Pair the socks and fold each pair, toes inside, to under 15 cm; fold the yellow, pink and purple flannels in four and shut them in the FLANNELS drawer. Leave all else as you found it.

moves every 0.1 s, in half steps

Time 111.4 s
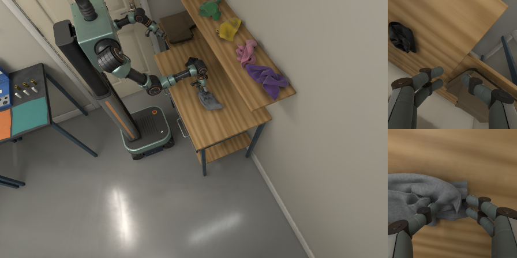C564 R495827486502600497445503583045t500468645i512531647m488531647e420770457 L422800593550587505431535564028t500523645i512478646m488478646e316767584

R499512497
R499508497
hold
hold
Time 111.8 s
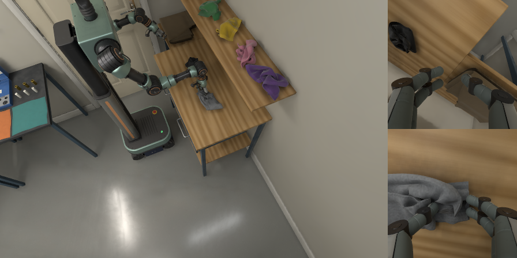C564 R495829485502600497445503583045t500468645i512531647m488531647e420770457 L422800593550587505431535564028t500523645i512478646m488478646e316767584

hold
R501498496t500505500i500495500m500495500
R502498494
R503498493t500505500i500495500m500495500
R503498493t500505500i500495500m500495500
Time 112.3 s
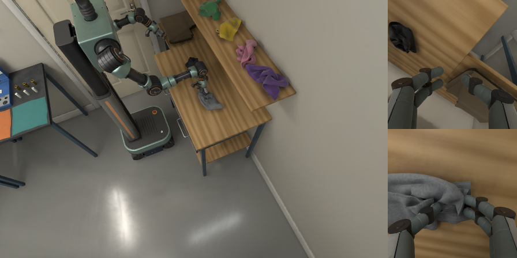C564 R496829484502600497445503583035t500473645i512526647m488526647e421770457 L422800593550587505431535564028t500523645i512478646m488478646e316767584

R503498493t500505500i500495500m500495500
R502498494t500505500i500495500m500495500
R500498494t500505500i500495500m500495500
R500498494t500505500i500495500m500495500
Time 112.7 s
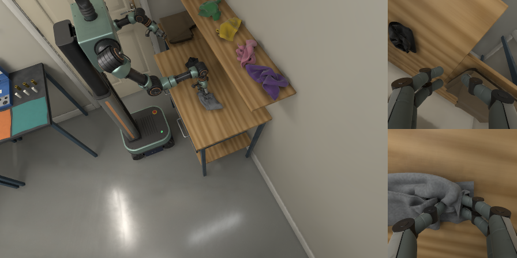C564 R497829483502600497445503583023t500480645i512520647m488520647e421770456 L422800593550587505431535564028t500523645i512478646m488478646e316767584

R503500493t500505500i500495500m500495500
R503500493t500505500i500495500m500495500
R503498493t500505500i500495500m500495500
R502498494t500505500i500494500m500495500
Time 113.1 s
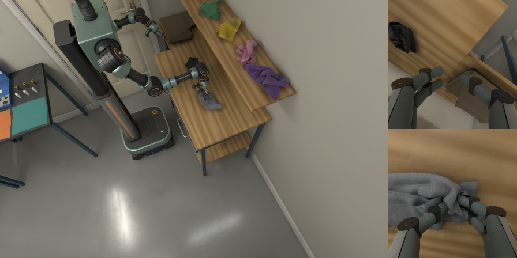C564 R498829482502600497445503583012t500486645i512515647m488514647e422770455 L422800593550587505431535564028t500523645i512478646m488478646e316767584

R503498493t500505500i500494500m500495500
R503498493t500505500i500494500m500495500
R503498493t500505500i500494500m500495500
R502498494t500505500i500494500m500494500
